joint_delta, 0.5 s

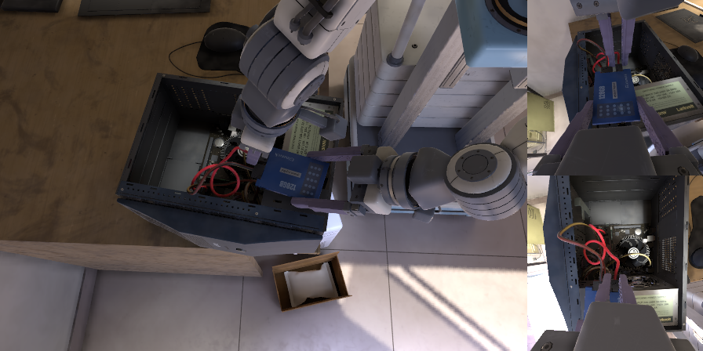R joints 58 34 106 -16 33 62, 495 -591 209, -6 -19 -98, -96 28 0, 13. L joints -59 73 44 59 41 -87, 534 -507 197, -22 -73 -65, -96 29 0, 69. Torso joints 816. Camera 721 -540 728, -34 -6 -94, -5 100 -5

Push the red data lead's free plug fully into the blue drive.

R495496507504500500487 L498502495497500504490
